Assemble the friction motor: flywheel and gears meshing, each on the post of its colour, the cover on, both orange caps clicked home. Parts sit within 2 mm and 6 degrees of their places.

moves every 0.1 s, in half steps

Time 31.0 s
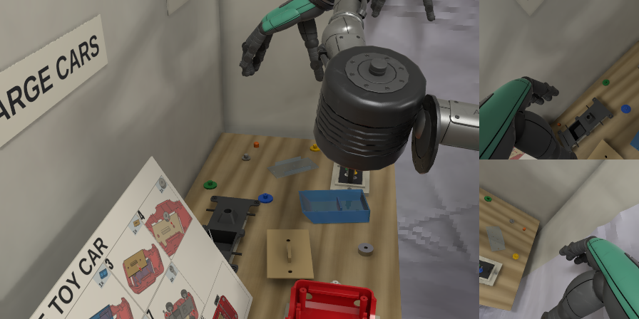C529 R586577544501600500409501541096t515488623i521606624m504606625r487607622l472604602e659595528 L517578463500600500591500460096t515512623i521394624m504394625r487393622l472396602e530554374

R499504504 L499502504
B500501504
B500504514
B501507528
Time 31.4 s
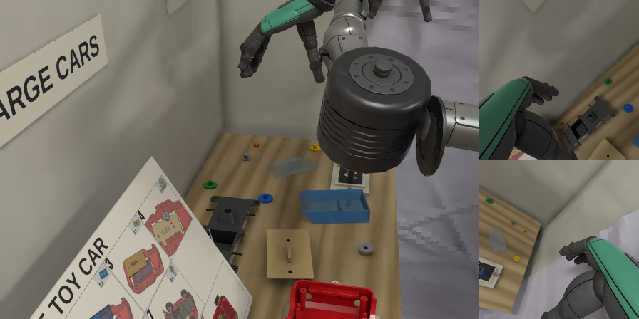C529 R583577542501600500408501538096t515488623i521606624m504606625r487607622l472604602e657595528 L515578460500600499592500462096t515512623i521394624m504394625r487393622l472396602e530554372

B501511543
B501514556
B500517566
B500519573
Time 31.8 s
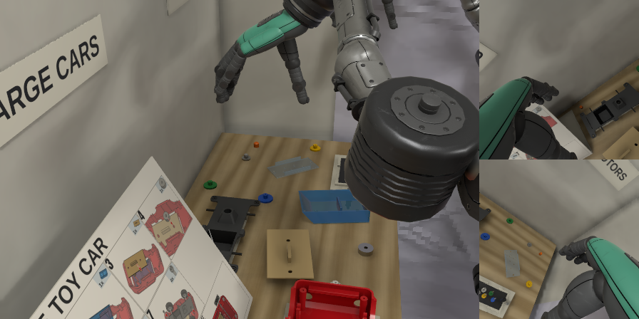C529 R559577527501600500403501523096t515488623i521606624m504606625r487607622l472604602e637595525 L506578434500600499597500477096t515512623i521394624m504394625r487393622l472396602e534554353

B500520577
B501520579
B501519578
B501519574
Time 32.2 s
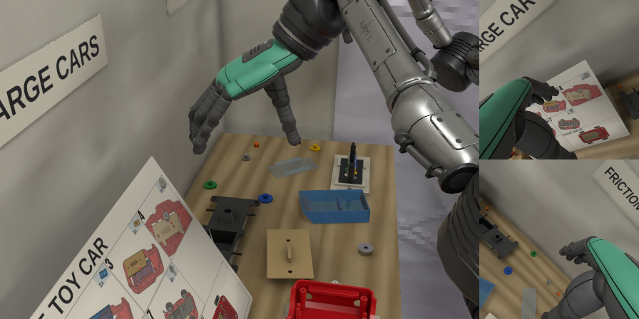C529 R532577500501600500400501501096t515488623i521606624m504606625r487607622l472604602e608595516 L500578398500600500600500499096t515512623i521394624m504394625r487393622l472396602e546554325

B500517566
B500513555
B500510544
B501508531
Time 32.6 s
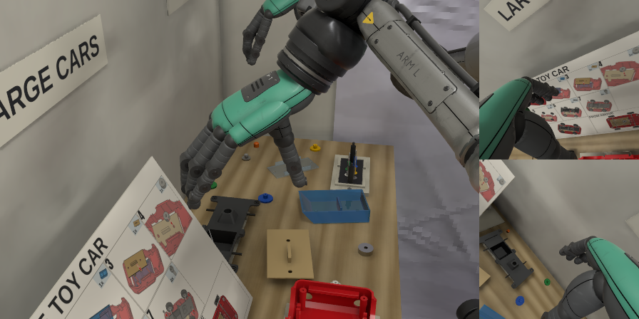C529 R517577480501600501401501486096t515488623i521606624m504606625r487607622l472604602e588595505 L501578374500600500599500514096t515512623i521394624m504394625r487393622l472396602e559554305

B500505516
hold
hold
hold
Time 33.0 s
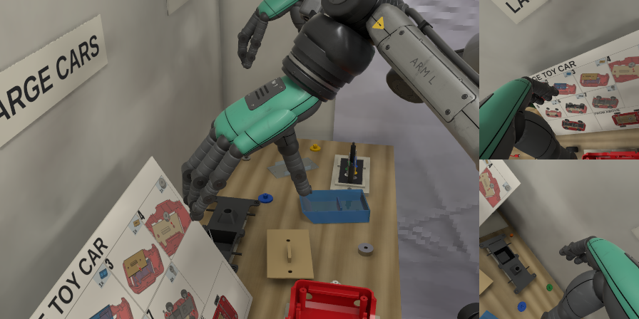C529 R515578478501600500401501484096t515488623i521606624m504606625r487607622l472604602e585595503 L501578372500600500599500516096t515512623i521394624m504394625r487393622l472396602e562554302

hold
hold
hold
hold
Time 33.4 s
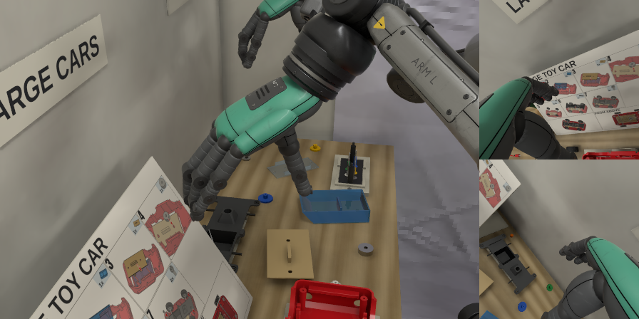C529 R516577477501600501401501484096t515488623i521606624m504606625r487607622l472604602e585595503 L501578371500600500599500516096t515512623i521394624m504394625r487393622l472396602e562554302

hold
hold
hold
hold
Ri499500500m500490500r500497501
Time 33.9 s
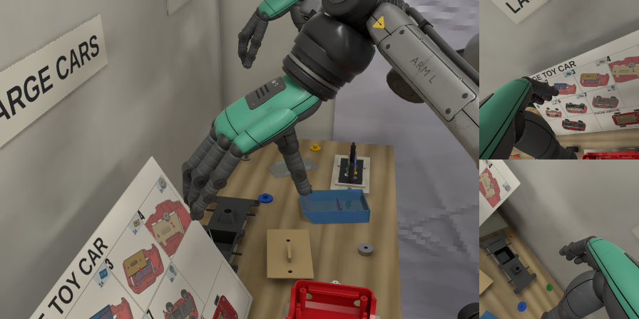C529 R515577477501600500401501484096t515488623i521606624m504606625r487607622l472604602e585595503 L501578371500600500599500516096t515512623i521394624m504394625r487393622l472396602e562554302

Ri497500500m500466493r500476499l501488505
Ri495500500m501445471r501442481l505457504
Ri495500500m502451457r502440455l507437480
Rm502473462r502462451l505450456
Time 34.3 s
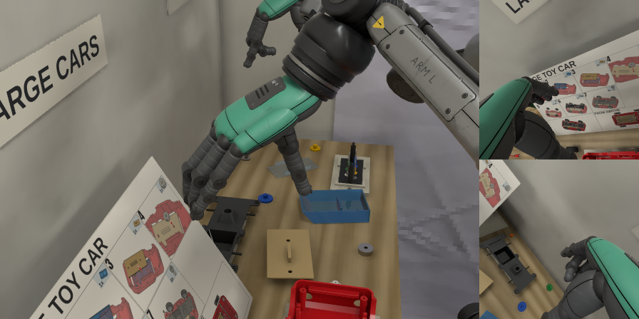C529 R515577477501600500401501484075t515488623i517605624m505551599r488550603l476560605e585595503 L501578372500600500599500516096t515512623i521394624m504394625r487393622l472396602e562554302

Rm501492480l503478458
Rm501497492r501499488
Rm500500494l500502493
Rr501500498l500501496
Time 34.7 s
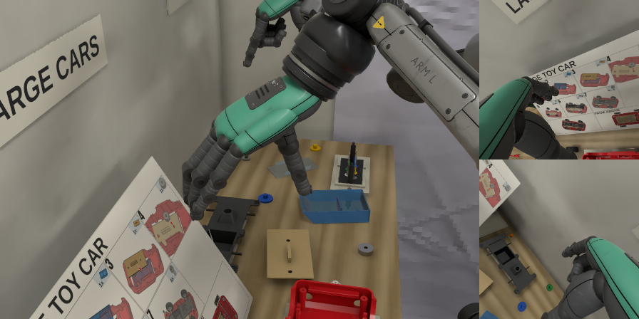C529 R515577477501600500401501484071t515488623i515605624m506543577r490539570l479538563e585595503 L501578371500600500599500516096t515512623i521394624m504394625r487393622l472396602e562554302

Ri500498501r500501496
R499504504t500506502i500488502
R498512512t500511501i500483501e512504502
R493526525t500511501e529506508
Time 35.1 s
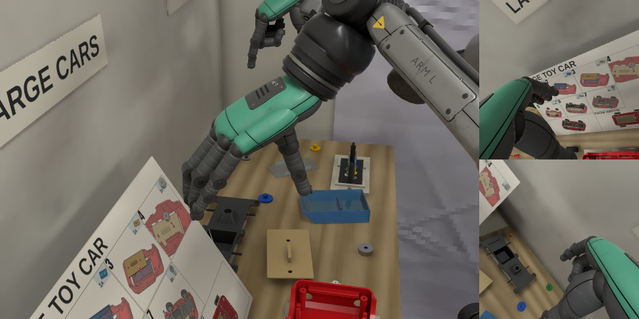C529 R515579478501600500401501484060t515493625i515594626m506544574r490540566l479539560e586595503 L501578371500600500599500516096t515512623i521394624m504394625r487393622l472396602e562554302

R489540540t500511500i500490500e542506513
R485552552t500511500i500489500e543514506
R483558559t500512500i500487500
R483560559500502502500t500511500i500488500
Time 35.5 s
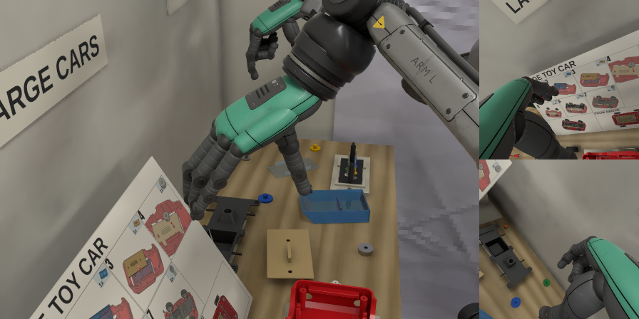C529 R512588488501600500401501484039t515508625i515579625m506544574r490540566l479539560e594598504 L501578372500600500599500516096t515512623i521394624m504394625r487393622l472396602e562554302

R483562559t500510500i500488500
R482560561t500510500i500495500
R482560561t500509500i500495500
R482560561t500510500
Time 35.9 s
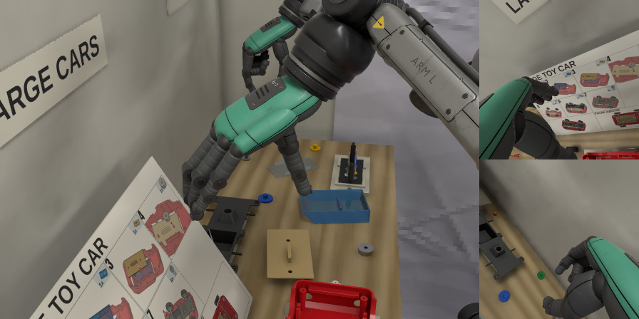C529 R509601500501600500401501485022t515520625i515570625m506544574r490540566l479539560e597604501 L501578371500600500599500516096t515512623i521394624m504394625r487393622l472396602e562554302

R483560559t500506499i501490498m500500499r500500499l500500499
R483560559t500501500i500499500m500500501r500500499
R482560561500502500500t500504499i500497499m500500501
R482560561t501513497i501490497m500500498r500500498l501500498
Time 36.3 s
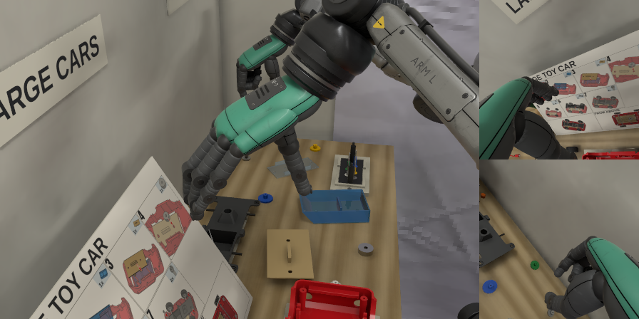C529 R505614512501600500401501485014t515525624i516565625m506543574r490540566l478539559e599606500 L501578371500600500599500516096t515512623i521394624m504394625r487393622l472396602e562554302

R482560561502502502500t500501500i500502500m500501500r500500501l501500500
R483560559i499505501m500500501r500500501
R483560559
R483560559l500500501
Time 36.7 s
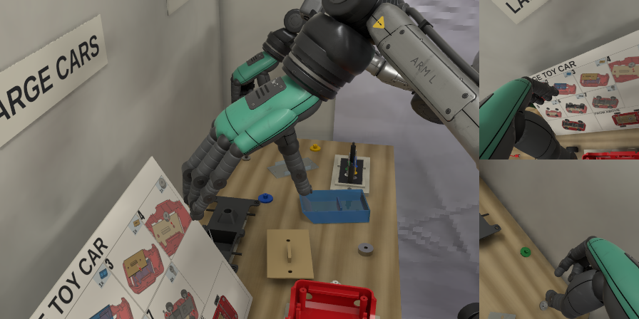C529 R502626525501600500401501486013t515527624i515566625m506544575r490540566l479539559e597606500 L501578371500600500599500516096t515512623i521394624m504394625r487393622l472396602e562554302

R483564557500502502500
R485568552
R486572544
R490570532
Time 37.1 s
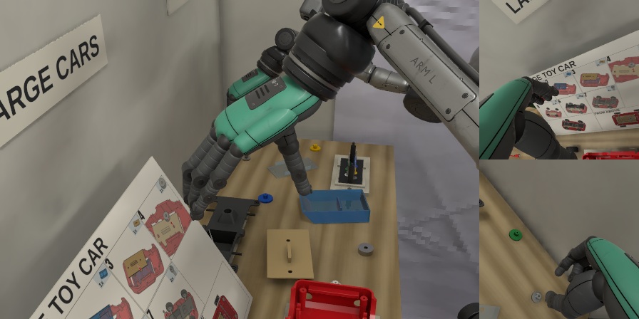C529 R499640535500600500401500486014t515526624i515566625m506544575r490540566l479539560e593605499 L501578372500600500599500516096t515512623i521394624m504394625r487393622l472396602e562554302

R494566515
R499554504
R500536500
R500518498
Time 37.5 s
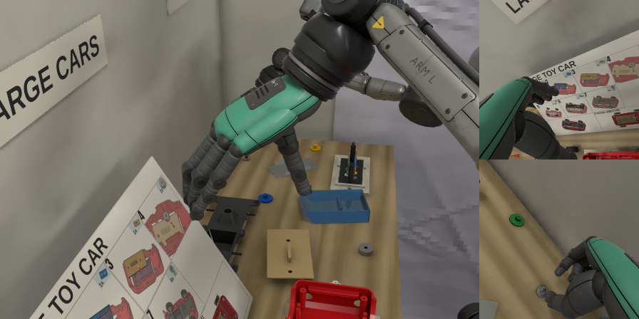C529 R498651538500600500401500487014t515526624i515566625m506544575r490540566l479539560e591606498 L501578371500600500599500516096t515512623i521394624m504394625r487393622l472396602e562554302

R500506498
hold
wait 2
R502502500t500501500i500501500
R504522503t500505500i500497500
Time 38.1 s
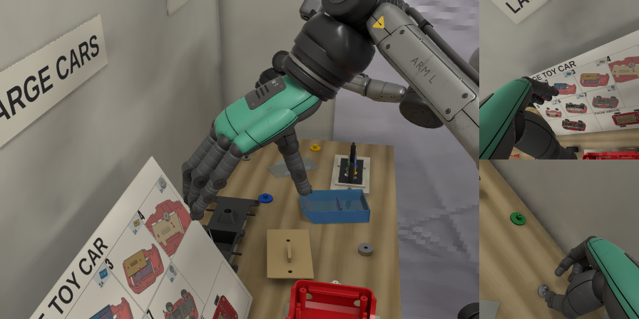C529 R498652537500600500401500487014t515526624i515567625m506544575r490540566l479539560e591607497 L501578371500600500599500516096t515512623i521394624m504394625r487393622l472396602e562554302

R509540505
R507536505t500505500
R503520504t500504500i500497500
Rt500504500i500497500
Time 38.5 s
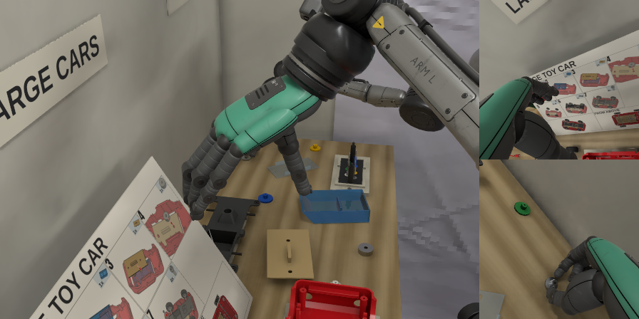C529 R499659538500600500401500487006t515532624i515563625m506544575r490540566l479539560e591608496 L501578372500600500599500516096t515512623i521394624m504394625r487393622l472396602e562554302

Rt500504500i500497500
Rt499504500i500496500
Rt500504500
Rt500504500i501496500
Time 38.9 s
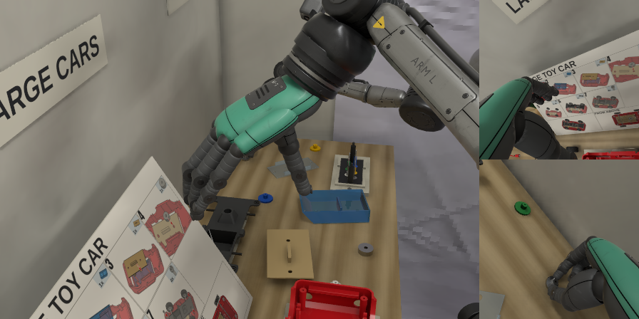C529 R499659538500600500401500487000t515536624i516560625m506544575r490540566l479539560e591608496 L501578371500600500599500516096t515512623i521394624m504394625r487393622l472396602e562554302

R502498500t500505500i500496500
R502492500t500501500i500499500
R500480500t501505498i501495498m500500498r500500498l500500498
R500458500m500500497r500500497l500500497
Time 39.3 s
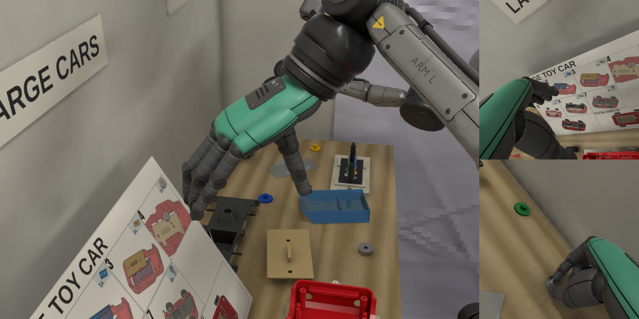C529 R499657538500600500401500487000t515538625i516558626m506544574r490540566l479539559e591607497 L501578371500600500599500516096t515512623i521394624m504394625r487393622l472396602e562554302

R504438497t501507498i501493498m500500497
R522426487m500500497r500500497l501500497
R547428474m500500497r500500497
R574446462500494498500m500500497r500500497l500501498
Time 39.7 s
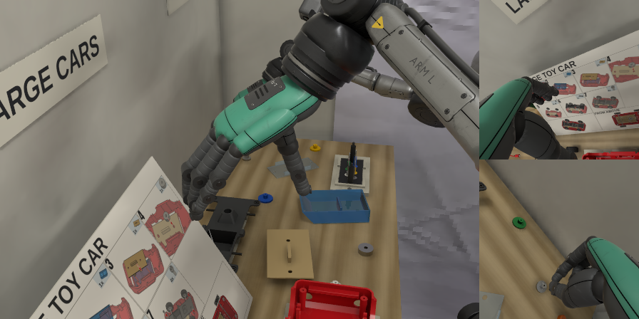C529 R504644536499600501401499487000t516542624i516554624m506544570r490540562l479539556e598607499 L501578371500600500599500516096t515512623i521394624m504394625r487393622l472396602e562554302

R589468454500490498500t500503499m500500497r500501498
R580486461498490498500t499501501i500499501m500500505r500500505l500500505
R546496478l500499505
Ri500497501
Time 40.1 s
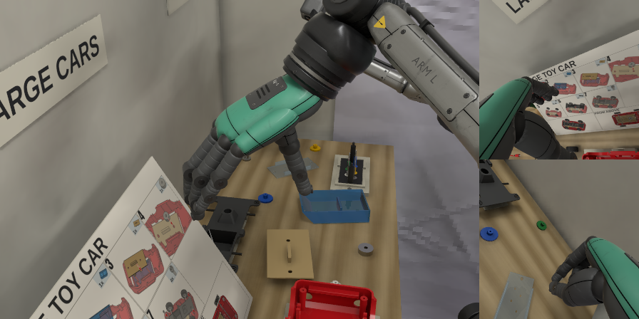C529 R518639529500600500402500481000t515541625i516554626m506543573r490540565l479539559e611612496 L501578371500600500599500516096t515512623i521394624m504394625r487393622l472396602e562554302

Rt500503499i500498499
R500500500500500500500t501507498i501494498m500500499r500500499l500500499
R500490500t501504498i501497498
R500482500t500494500i499505500r499500500
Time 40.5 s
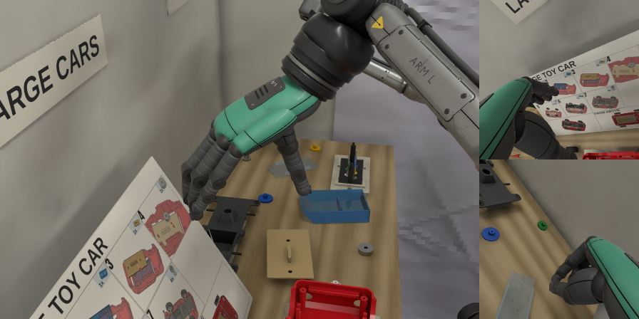C529 R518639529500600500402500481000t515542625i516554625m506544574r490540565l478539559e611612496 L501578372500600500599500516096t515512623i521394624m504394625r487393622l472396602e562554302

R483476506500502500500t500486500i499512500m500500501r500500501l501500501
R458478516500504500500t500485500i499513500
R429490527500506500500
R410508534500508500500
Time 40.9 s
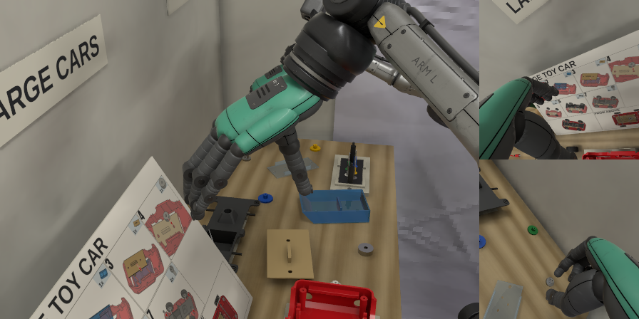C529 R510635532500600500401500484012t515528624i516566625m506544574r490540566l479539560e604608499 L501578371500600500599500516096t515512623i521394624m504394625r487393622l472396602e562554302

R420538533500506500500
R445566523500504500500
R471580512
R488572504
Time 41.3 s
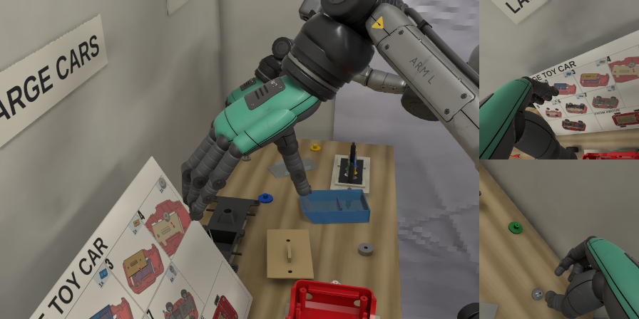C529 R498646537501600499401501487014t515526624i516567625m506544574r490540566l479539560e592604499 L501578372500600500599500516096t515512623i521394624m504394625r487393622l472396602e562554302

R498554500
R500534498
R500518500
hold
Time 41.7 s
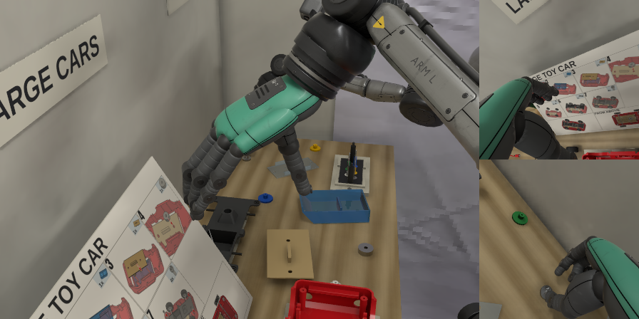C529 R498655537500600500401500487014t515526624i516567625m506544574r490540566l479539560e591606498 L501578371500600500599500516096t515512623i521394624m504394625r487393622l472396602e562554302

hold
hold
R502498500
hold
hold
R500498500
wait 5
R498500500
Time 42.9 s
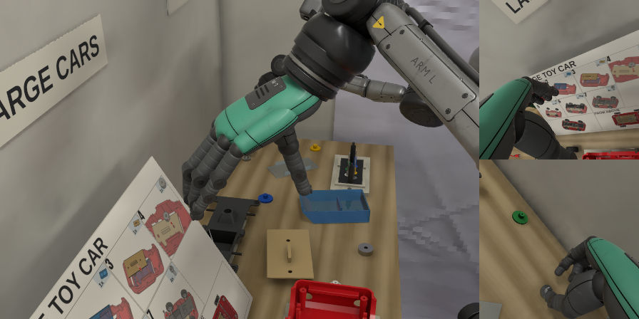C529 R498655537500600500401500487014t515526624i516567625m506544574r490540566l479539560e591606498 L501578371500600500599500516096t515512623i521394624m504394625r487393622l472396602e562554302

hold
hold
hold
R502498500
hold
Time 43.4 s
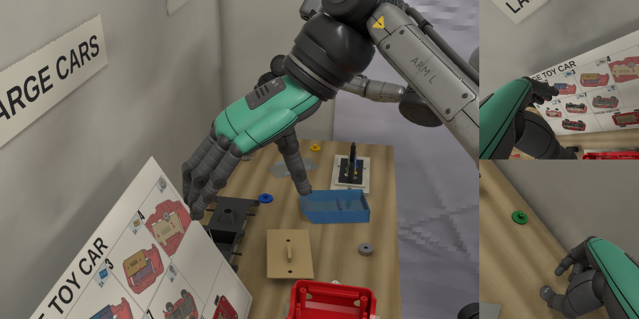C529 R498655537500600500401500487014t515526624i516567625m506544574r490540566l479539560e591606498 L501578371500600500599500516096t515512623i521394624m504394625r487393622l472396602e562554302

R502500500
hold
hold
hold
R500498500
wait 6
R500500500
hold
hold
R506506503t500503500i500498500
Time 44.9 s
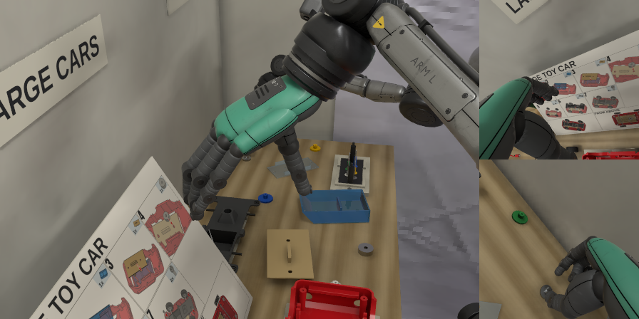C529 R498655537500600500401500487014t515526624i516567625m506544574r490540566l479539560e591606498 L501578371500600500599500516096t515512623i521394624m504394625r487393622l472396602e562554302

R513514506t500505500i500496500
R511522507t500505500
R504522501t500504500i500496500
R500516500t500504500i500496500
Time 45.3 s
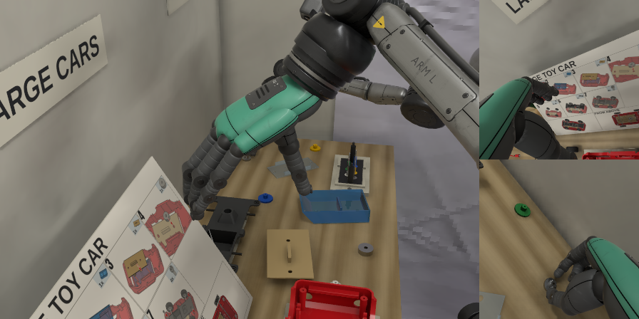C529 R499658538500600500401500487007t515532624i516563625m506544574r490540566l479539560e591607497 L501578372500600500599500516096t515512623i521394624m504394625r487393622l472396602e562554302

Rt500504500i500496500
Rt500504500i500495500
Rt500504500i500501500
Rt500505500i500501500
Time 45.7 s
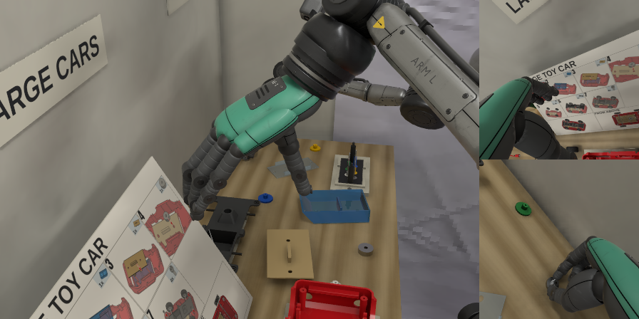C529 R499659538500600500401500487001t515535624i516559626m506544574r490540566l479539560e591607497 L501578371500600500599500516096t515512623i521394624m504394625r487393622l472396602e562554302

R502500500t500505500
R500492500t500505500
R500480498t500505500
R500456500t500504499i501495499m500500499r500500499l500500499
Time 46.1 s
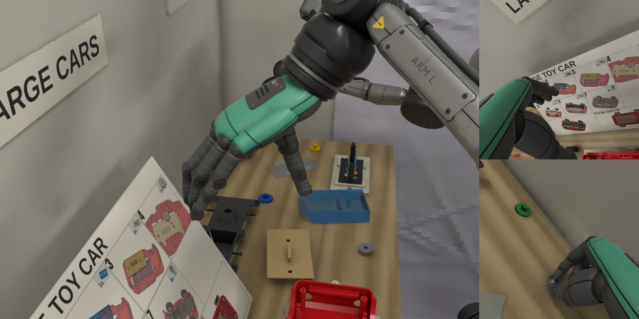C529 R499657538500600500401500487000t515540625i516562626m506544575r490540566l479539560e591607497 L501578372500600500599500516096t515512623i521394624m504394625r487393622l472396602e562554302

R506438497t500504498i501493498m500500497r500500497l500500498
R525428489t500505498i501491498l500500497
R547428478m500500497r500500497
R572446464500496500500t501507498i501493498m500500497r500500497l501500497
